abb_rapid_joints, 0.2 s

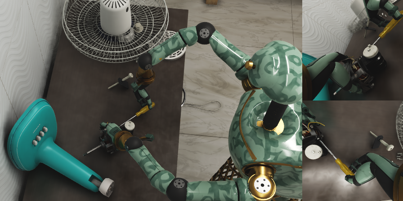R joints 116 35 41 80 130 60 -112, 423 -171 52, -44 54 -71, 56 -45 -69, 12, tips 12 25 104, 17 51 105, 3 49 105. L joints 91 11 75 64 84 31 -166, 531 -36 48, 15 -10 -98, -68 71 -18, 71, tips 3 0 103, 19 -84 106, 4 -81 105. Torso joints 567. Camera 373 714 1615, 2 -50 -86, -100 -9 3
T_ROB_R: MoveAbsJ [116.5,34.7,40.6,79.6,130.2,60.5,-112.5], vmax, fine, tool0;
T_ROB_R: g_MoveTo 12.0;
T_ROB_R: Set_thumb [12.2,25.3,103.9];
T_ROB_R: Set_index [17.1,50.5,104.8];
T_ROB_R: Set_middle [3.3,49.3,105.1];
T_ROB_L: MoveAbsJ [90.5,11.4,75.1,64.3,84.2,30.5,-166.4], vmax, fine, tool0;
T_ROB_L: g_MoveTo 70.6;
T_ROB_L: Set_thumb [3.4,0.5,103.5];
T_ROB_L: Set_index [18.6,-84.5,105.6];
T_ROB_L: Set_middle [3.8,-81.0,105.3];
Set_torso [567.4];

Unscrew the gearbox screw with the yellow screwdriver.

T_ROB_R: MoveAbsJ [110.0,34.9,45.1,69.2,136.9,67.6,-120.7], vmax, fine, tool0;
T_ROB_R: g_MoveTo 0.0;
T_ROB_R: Set_thumb [14.1,36.6,100.6];
T_ROB_R: Set_index [17.5,43.3,102.2];
T_ROB_R: Set_middle [3.5,45.1,103.5];
T_ROB_L: MoveAbsJ [89.7,11.4,74.8,64.3,83.6,29.5,-166.4], vmax, fine, tool0;
T_ROB_L: g_MoveTo 55.9;
T_ROB_L: Set_thumb [14.6,-47.3,93.6];
T_ROB_L: Set_index [17.0,-53.6,107.5];
T_ROB_L: Set_middle [3.5,-63.7,103.8];
